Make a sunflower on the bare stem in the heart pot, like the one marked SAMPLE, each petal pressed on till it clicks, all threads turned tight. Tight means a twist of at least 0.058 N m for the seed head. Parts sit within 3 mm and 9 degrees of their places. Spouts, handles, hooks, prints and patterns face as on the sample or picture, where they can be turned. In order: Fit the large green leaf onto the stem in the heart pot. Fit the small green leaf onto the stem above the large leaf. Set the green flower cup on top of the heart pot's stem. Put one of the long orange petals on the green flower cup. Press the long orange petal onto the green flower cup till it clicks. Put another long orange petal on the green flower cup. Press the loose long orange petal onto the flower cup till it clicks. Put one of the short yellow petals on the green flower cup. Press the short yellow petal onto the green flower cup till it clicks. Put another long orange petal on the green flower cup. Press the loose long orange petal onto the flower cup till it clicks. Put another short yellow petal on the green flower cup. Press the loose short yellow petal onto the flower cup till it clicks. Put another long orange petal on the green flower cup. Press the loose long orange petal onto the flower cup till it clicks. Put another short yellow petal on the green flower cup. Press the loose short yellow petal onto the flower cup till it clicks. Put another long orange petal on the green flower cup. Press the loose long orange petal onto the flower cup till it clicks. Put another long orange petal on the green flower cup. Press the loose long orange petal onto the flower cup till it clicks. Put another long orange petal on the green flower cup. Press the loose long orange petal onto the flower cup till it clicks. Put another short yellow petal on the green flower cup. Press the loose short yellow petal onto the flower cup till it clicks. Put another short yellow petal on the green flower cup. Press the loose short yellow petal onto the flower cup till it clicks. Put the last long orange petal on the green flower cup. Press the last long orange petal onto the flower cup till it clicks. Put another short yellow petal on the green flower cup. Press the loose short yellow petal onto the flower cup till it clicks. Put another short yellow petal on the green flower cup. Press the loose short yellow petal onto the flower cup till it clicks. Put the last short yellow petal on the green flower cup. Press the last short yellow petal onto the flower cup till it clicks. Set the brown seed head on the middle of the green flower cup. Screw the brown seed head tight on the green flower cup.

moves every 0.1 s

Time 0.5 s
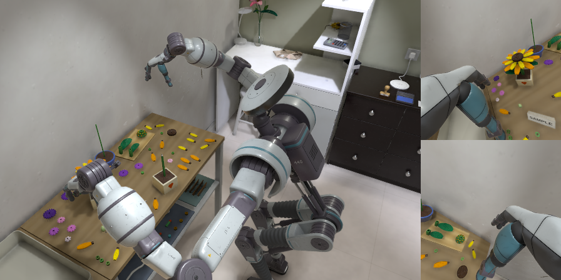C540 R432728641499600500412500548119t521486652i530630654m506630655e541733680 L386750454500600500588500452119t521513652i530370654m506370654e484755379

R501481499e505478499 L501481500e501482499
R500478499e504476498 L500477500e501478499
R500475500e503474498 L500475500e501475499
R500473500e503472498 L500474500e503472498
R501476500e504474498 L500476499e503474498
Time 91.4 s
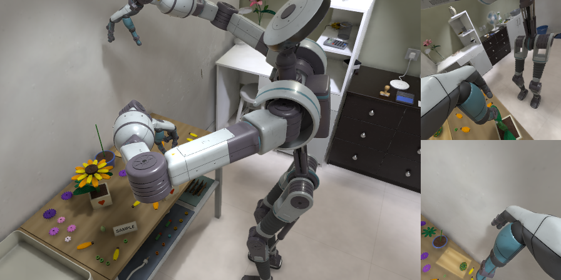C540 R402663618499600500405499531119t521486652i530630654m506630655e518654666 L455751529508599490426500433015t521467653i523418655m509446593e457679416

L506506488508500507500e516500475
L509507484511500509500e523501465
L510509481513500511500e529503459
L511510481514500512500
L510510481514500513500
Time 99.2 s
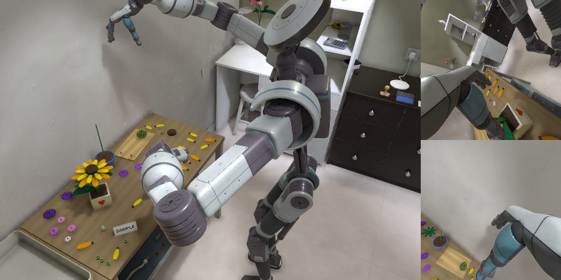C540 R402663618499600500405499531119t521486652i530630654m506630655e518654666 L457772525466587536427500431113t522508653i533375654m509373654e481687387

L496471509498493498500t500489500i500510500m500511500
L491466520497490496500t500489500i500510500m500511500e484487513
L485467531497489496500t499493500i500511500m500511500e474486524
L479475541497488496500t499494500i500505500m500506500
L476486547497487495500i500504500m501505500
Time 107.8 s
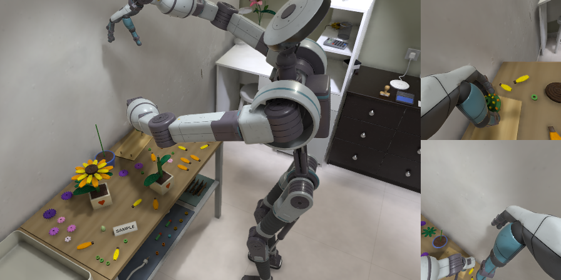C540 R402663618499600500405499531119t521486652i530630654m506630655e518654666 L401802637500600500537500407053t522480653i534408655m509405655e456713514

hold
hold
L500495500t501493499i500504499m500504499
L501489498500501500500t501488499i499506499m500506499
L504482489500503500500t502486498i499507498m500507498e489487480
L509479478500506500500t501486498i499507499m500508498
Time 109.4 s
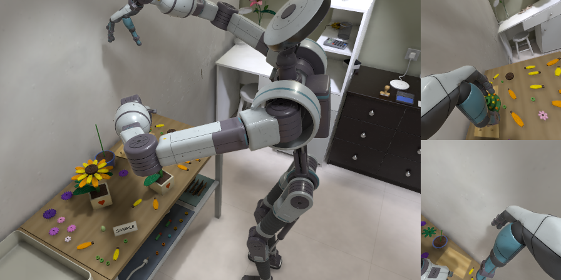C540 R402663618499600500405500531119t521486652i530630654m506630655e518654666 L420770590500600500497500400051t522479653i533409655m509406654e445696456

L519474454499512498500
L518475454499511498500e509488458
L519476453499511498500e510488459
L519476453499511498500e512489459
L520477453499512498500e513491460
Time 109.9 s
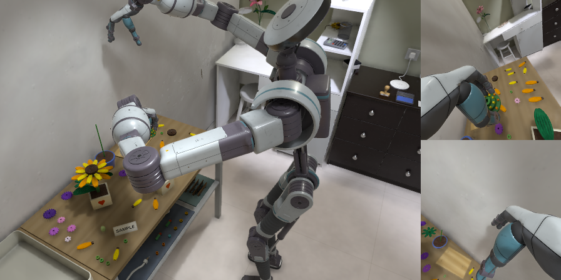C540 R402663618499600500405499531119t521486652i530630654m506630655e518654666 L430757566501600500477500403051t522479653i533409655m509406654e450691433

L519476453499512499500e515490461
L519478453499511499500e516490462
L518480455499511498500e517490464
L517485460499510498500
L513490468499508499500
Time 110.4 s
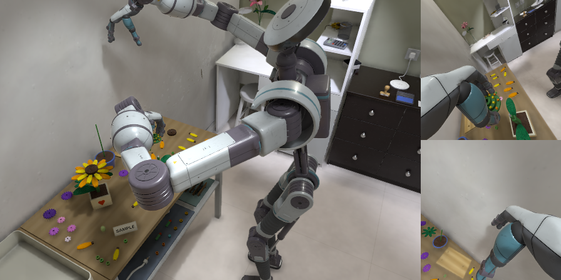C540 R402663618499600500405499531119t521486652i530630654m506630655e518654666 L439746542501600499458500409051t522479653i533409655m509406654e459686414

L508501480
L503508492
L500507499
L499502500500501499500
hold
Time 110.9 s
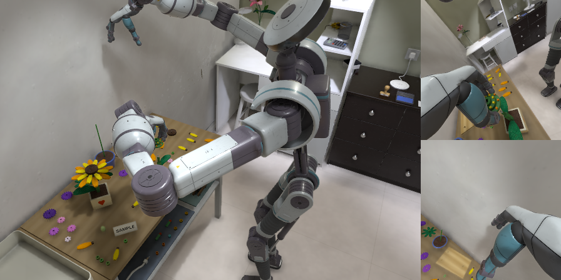C540 R402663618499600500405499531119t521486652i530630654m506630655e518654666 L441747537502600499454500411051t522479653i533409655m509406654e461687410

hold
Lt499486498
hold
hold
hold
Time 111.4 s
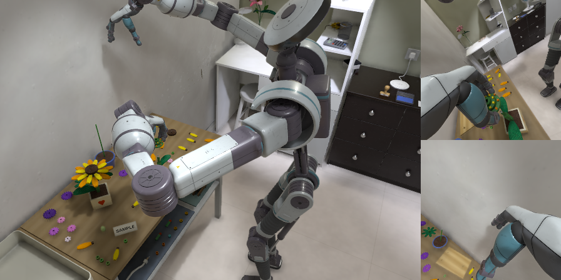C540 R402663618499600500405499531119t521486652i530630654m506630655e518654666 L442747536502600499454500411051t521479653i533409655m509406654e461687410

hold
hold
L500505499499499501500
L500511498
L500515498499499501500
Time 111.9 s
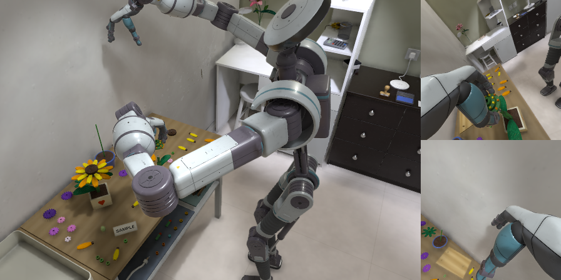C540 R402663618499600500405499531119t521486652i530630654m506630655e518654666 L442750536501600498455499411051t521479653i533409655m509406654e461687410

L500517498
L500517498500499501500
L500516499e501503499
L500513500e500501501
L500511500
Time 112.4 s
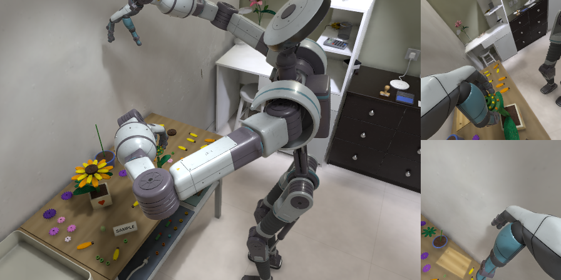C540 R402663618499600500405499531119t521486652i530630654m506630655e518654666 L441758536500600498456498410051t521479653i533409655m509406654e462690410

L500507501
L500505501
L500502502
L500502502
Lt501486498
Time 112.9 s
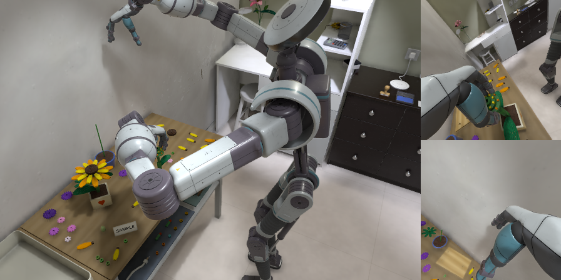C540 R402663618499600500405499531119t521486652i530630654m506630655e518654666 L441760536500600498456498410051t521479653i533409655m509406654e462691410

L500501501
hold
L500501501
L500501500
L501501498
L500501498
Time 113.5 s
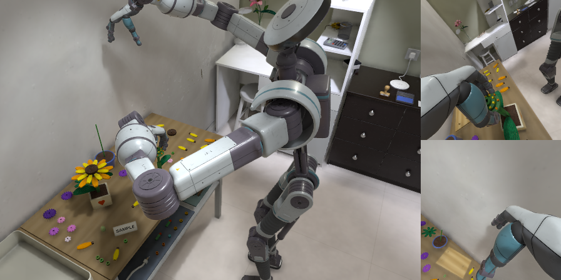C540 R402663618499600500405499531119t521486652i530630654m506630655e518654666 L441761536500600498456498410051t522479653i533409655m509406654e462691410

hold
hold
hold
hold
L500503500t502477496i499511498m499511498
L500505500t503466492i498517496m499517496
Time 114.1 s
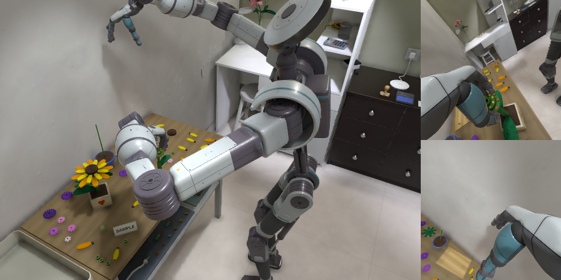C540 R402663618499600500405499531119t521486652i530630654m506630655e518654666 L441761536500600498456498410050t522478653i533410655m509406654e462691410

L500507500t503465491m499517495
L500509500t503464491i498518496m500518495
L500510500m500517495
L500511500
L499512500
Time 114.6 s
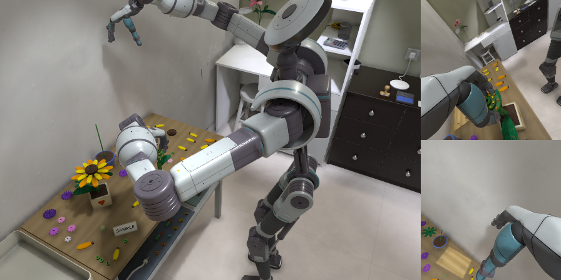C540 R402663618499600500405499531119t521486652i530630654m506630655e518654666 L441764536500600498456498410049t523478653i533410655m509407654e462693411

L499511500
L499509500
hold
hold
hold
L500508500
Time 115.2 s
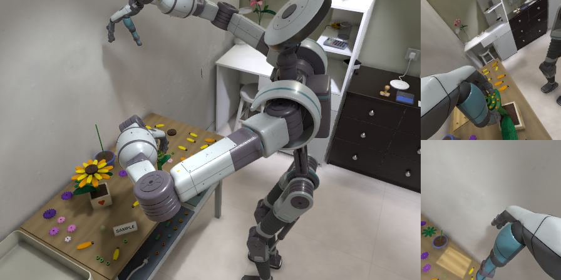C540 R402663618499600500405499531119t521486652i530630654m506630655e518654666 L441765536500600498456498410049t523478653i533410655m509407654e462693411

L500511500t501464491
L499514500
L499516500
L500515500
L500513500
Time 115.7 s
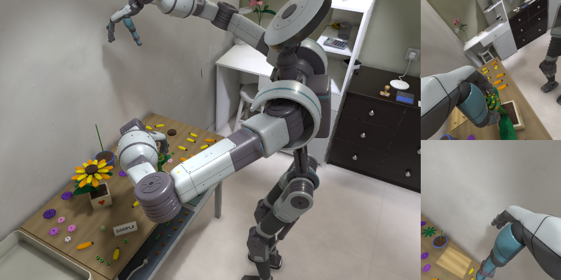C540 R402663618499600500405499531119t521486652i530630654m506630655e518654666 L441769536500600498456498410049t523478653i533410654m509407654e462695411

L500510500
L500508500
hold
hold
L500508500e498499502
L500510500t500464490i499517496m500516496
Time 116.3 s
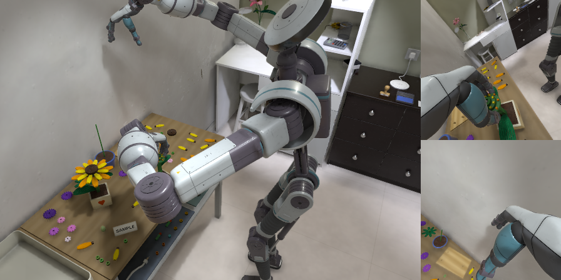C540 R402663617499600500405499531119t521486652i530630654m506630655e518654666 L441770536500600498456498410049t523478653i533410654m509407654e462695411

L499510500
L499510500
hold
L500507500
hold
hold
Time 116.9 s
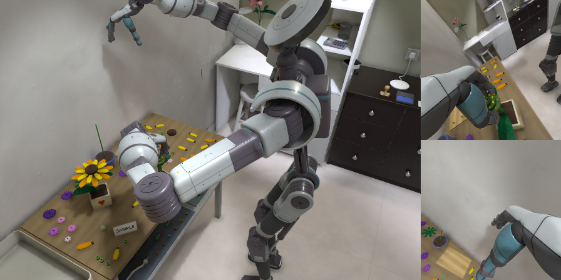C540 R402663618499600500405499531119t521486652i530630654m506630655e518654666 L441772536500600498456498410049t521478653i534411654m509407654e462696412

L500507500
hold
L499507500
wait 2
L500506500
L500504500
L499502500
L499501500
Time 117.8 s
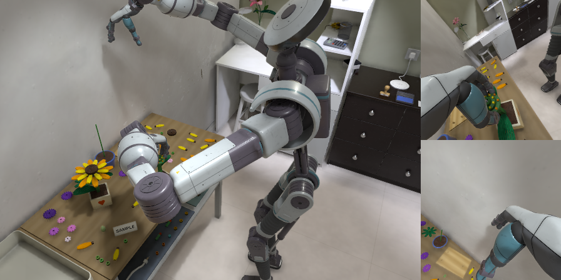C540 R402663618499600500405499531119t521486652i530630654m506630655e518654666 L441772536500600498456498410049t521478653i534411654m509407654e462696411

L500501500t503464491
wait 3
Lt502472494i498512497m499513497
Lt501491499i499504499m500504499
Lt500501500i500499500m501500500
Lm500499500
hold
Lt499500500i500499500m500499500
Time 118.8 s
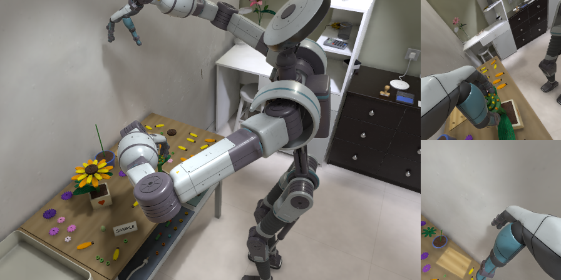C540 R402663618499600500405499531119t521486652i530630654m506630655e518654666 L441772536500600498456498410054t522481653i534409654m509405654e462696411

Lt500502500i500497500m500497500
Lt500506500i500491500m500493500
Lt500508500i499489500m500490500
Lt500507500i499490500m500491500
Lm500496500
Lt500501500
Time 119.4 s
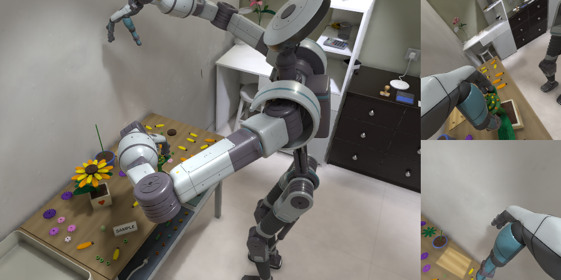C540 R402663618499600500405499531119t521486652i530630654m506630655e518654666 L441772536500600498456498410074t521489653i534396655m510394654e462696411

L500499500m500501500
L500495500
L500489500
L500479500
L500472500
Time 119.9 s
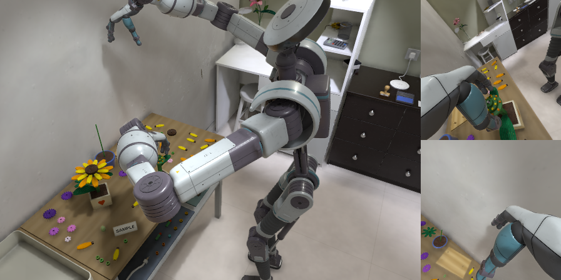C540 R402663618499600500405499531119t521486652i530630654m506630655e518654666 L441767536500600498456498410074t521489653i533396655m510395654e462694411

L500475500
L501485500
L500493500
Le499495501
hold
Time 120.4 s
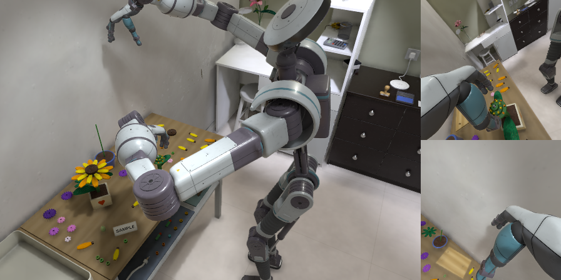C540 R402663618499600500405499531119t521486652i530630654m506630655e518654666 L441760536500600498456498410074t521489653i533396655m510395654e462691410

hold
hold
hold
L500500500i500498500m499501500
Lt500506501i497492501m498513497
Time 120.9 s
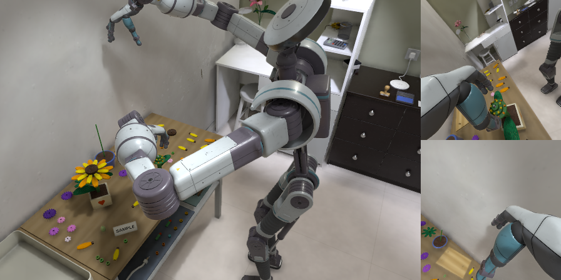C540 R402663618499600500405499531119t521486652i530630654m506630655e518654666 L441760536500600498456498410074t521489653i534395655m509395654e462690410

Lt500514501i493484501m498540475
Lt501519500i491480499m499547453
Lt500518498i492488499m500533447
Li494492497m501512465
Lm501501486
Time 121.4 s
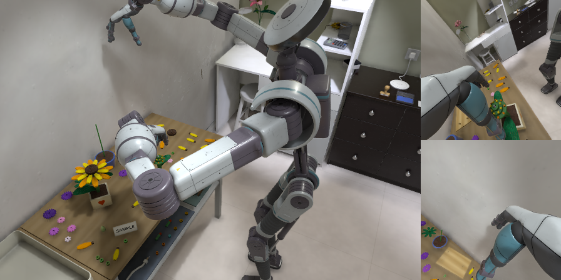C540 R402663618499600500405499531119t521486652i530630654m506630655e518654666 L441760536500600498456498410082t521512652i523374654m508445598e462691410

Lm501500495
hold
Lm500501498
hold
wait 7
L500495500500498499500t500495501i500508502
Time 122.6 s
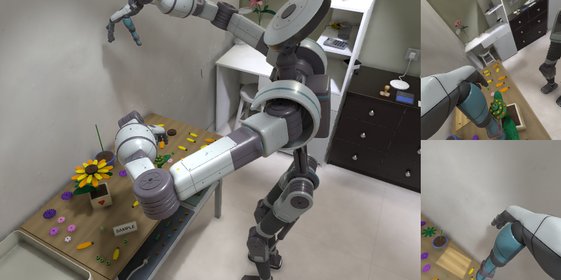C540 R402663618499600500405499531119t521486652i530630654m506630655e518654666 L441760536500600498456498410085t521513652i521371652m508446593e462691410

L499489500500495499500t500491501i500512502
L494480500500492500500t500489501i500514502
L489473501500488499500t500489500i500512500
L479468501500484499500t500489500i500511500
L471467501500482499500t500489500i500510499e499483497
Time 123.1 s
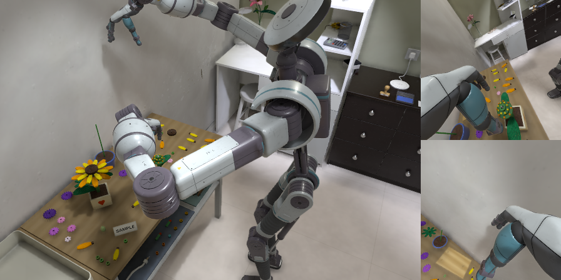C540 R402663618499600500405499531119t521486652i530630654m506630655e518654666 L437748536502600498473499404060t522498653i521390654m508446593e462686408

L464470500500481499500t500490500i500510493e498483499
L460473500500481499500t500490495i501510487e498487501
L457477499501481499500t502489488i503510484e498490503
L456481498501481499500t502490484i503509487e497490504
L455487496500480499500t502493486i502509493
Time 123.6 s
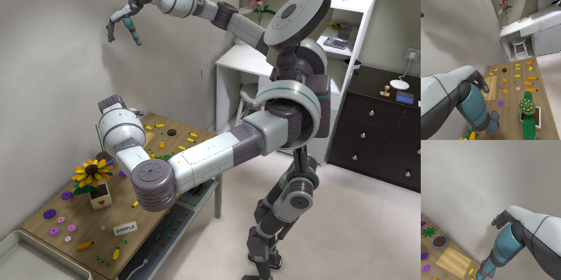C540 R402663618499600500405499531119t521486652i530630654m506630655e518654666 L416735536506600500508499400033t523480643i524408637m508446593e461679409

L454490495500480499500t501494491i501503498
L454495491501481500500t500495496i500503500
L458502487501482500500t500496498i501504500
L469512482501483500500t500498499i500504500e504499494
L483521478501484500500
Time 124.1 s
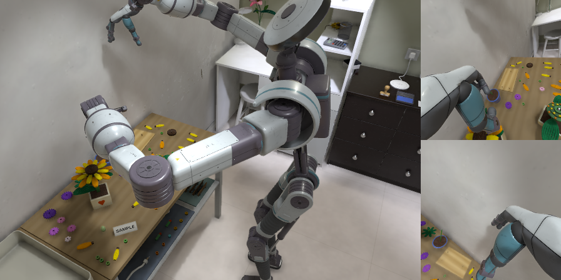C540 R402663618499600500405499531119t521486652i530630654m506630655e518654666 L394734531508600503541499409022t524473633i525415635m508446593e460678410

L500529476501483501500t500496500
L514535475500482500500t500498500i500502500
L523535476501481500500t500494499i501506498m500500497
L528534479501481500500t500499500i500499500m501500500
L530535482501481500500t500499500i500498500m500500501
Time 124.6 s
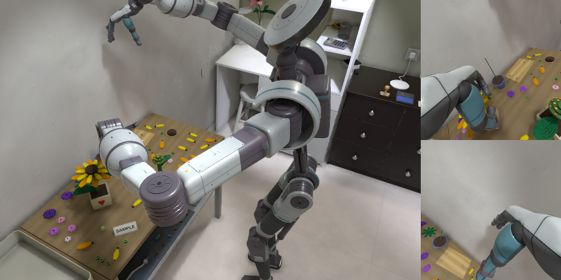C540 R402663618499600500405499531119t521486652i530630654m506630655e518654666 L400751519507599507569500427015t524468633i526419634m509446591e470682397

L530535484501480500500
L531535485501480500500
L531535485501481499500e516511485
L530536486501481499500e513512489
L529537487501481500500
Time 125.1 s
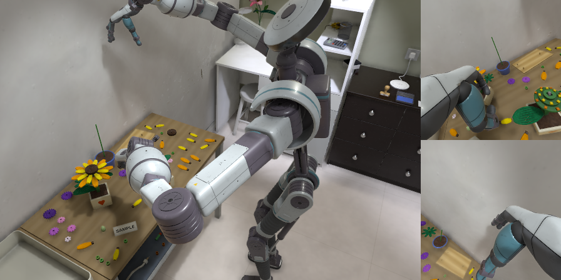C540 R402663618499600500405500531119t521486652i530630654m506630655e518654666 L416769511505599512590501456017t524469633i526416635m508446593e480688388

L528538488501480500500
L527538489501480500500
L525540491501481501500
L523542492501481501500e501523506
L520544493501481500500e498525510
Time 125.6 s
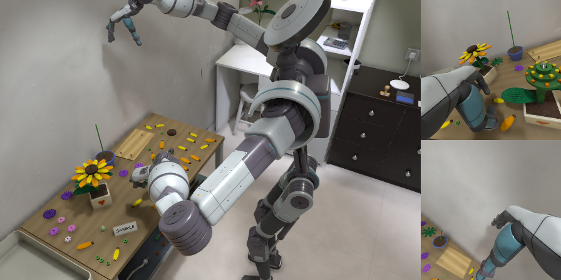C540 R402663618499600500405499531119t521486652i530630654m506630655e518654666 L430790505499599515600502491017t524469633i526416635m508446593e483700387

L516543495501481500500e497528513
L512540497501484500500e496528514
L507532498500487501500e496523513
L503524498500490501500
L501516500500493501500
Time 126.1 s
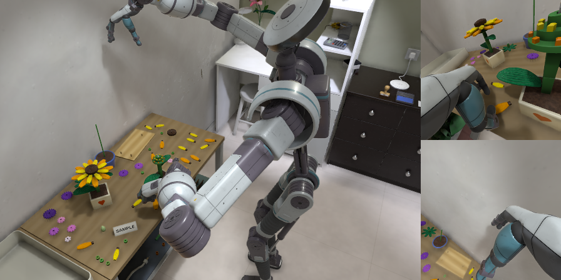C540 R402663618499600500405499531119t521486652i530630654m506630655e518654666 L435808504494598517598503518017t524469633i526416635m508446593e482712393

L501510500
hold
hold
hold
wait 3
L500503501
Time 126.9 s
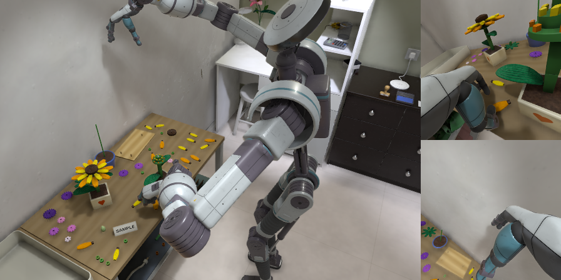C540 R402663618499600500405499531119t521486652i530630654m506630655e518654666 L435811504493598516598503521017t524469633i526416635m508446593e482714395

L501508502
L501515503500502500500
L501519504
L500518503500502500500
L501515502e498504505
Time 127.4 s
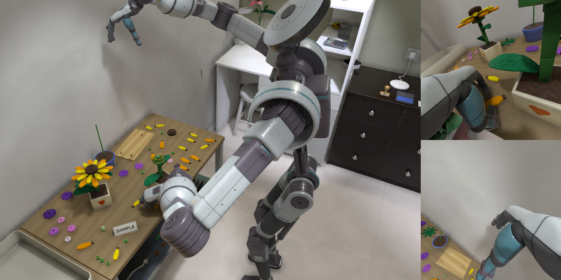C540 R402663618499600500405499531119t521486652i530630654m506630655e518654666 L435819505494598516598503518017t524469633i526416635m508446593e482718397

L500512500
L500508500
hold
L500503499
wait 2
Lt500498501i500503500
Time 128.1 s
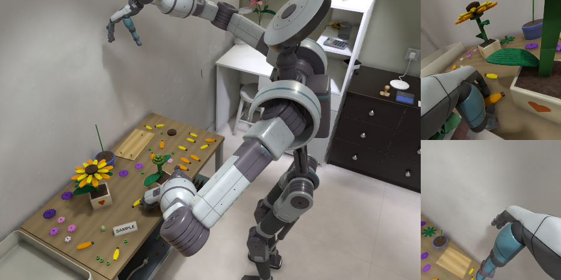C540 R402663618499600500405499531119t521486652i530630654m506630655e518654666 L436821505494598517598502518016t524468632i526416635m508446593e481719398

Lt500496501i500504500
Li501504500
Li501504500
Lt500497501i501504501
Li500504501
Lt500501500i500500499m500500499
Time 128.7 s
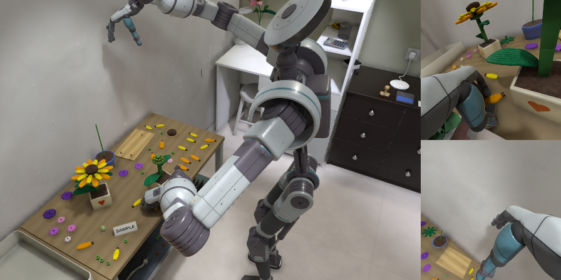C540 R402663618499600500405499531119t521486652i530630654m506630655e518654666 L436821505494598517598503518010t525464633i527422636m508446593e481719398

Lm500500497
Lm500500496
Lt500499501i500502500
Lm500500498
hold
Lm500500499
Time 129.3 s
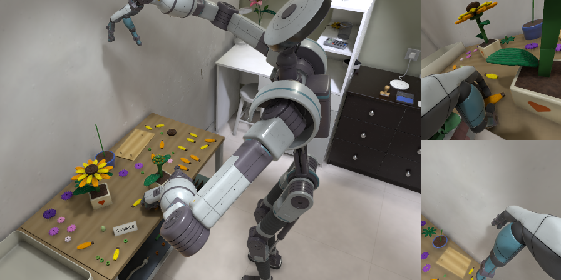C540 R402663618499600500405499531119t521486652i530630654m506630655e518654666 L436821505494598517598503518010t525465632i526422635m508446589e481719398

hold
L499501499
L499498499
L499494500
L499489500
L500484500t499498500
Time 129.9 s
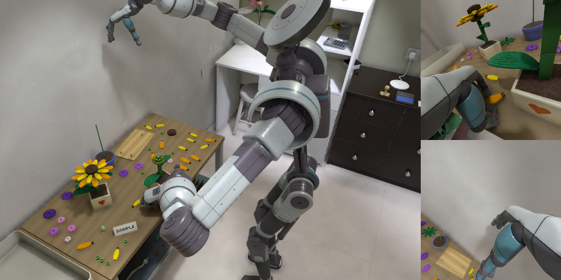C540 R402663618499600500405499531119t521486652i530630654m506630655e518654666 L435819505494598516598503518010t525465633i526422635m508446588e481718397

L501480500
L500481500t500498499i500502500
L500486500
L500493500
hold
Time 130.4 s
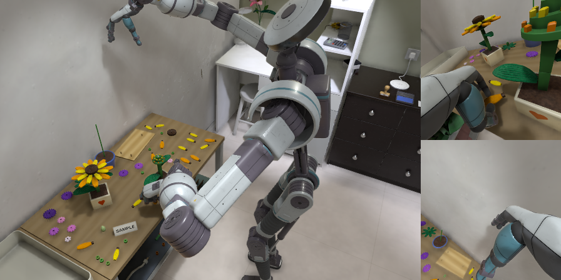C540 R402663618499600500405499531119t521486652i530630654m506630655e518654666 L436811505494598516598503518009t524464633i526423636m508446588e482715395

hold
hold
L501497496500502500500
L503494491500505500500
L505489485500509500500e510479481
L507485479499513499500
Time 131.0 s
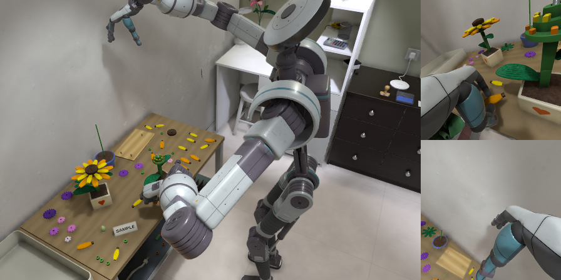C540 R402663618499600500405499531119t521486652i530630654m506630655e518654666 L437808502495599516599503511009t524464633i526423636m508446588e484710391

L506479474499516499500
L504475471500518499500
L500472472500519500500
L495469475500520500500
L489467481500520499500
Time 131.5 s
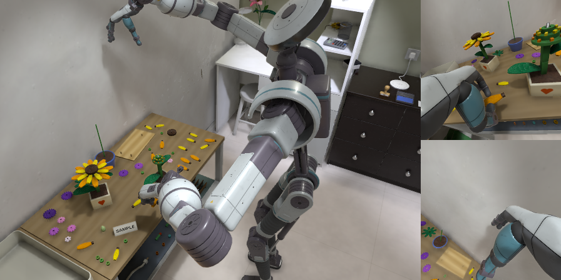C540 R402663618499600500405499531119t521486652i530630654m506630655e518654666 L438795488500599515598503478009t524464633i526423636m508446588e498692375

L484466488500519499500
L480466498500519499500
L477467507500520500500
L477470517500520500500
L480474524500519500500e479494512
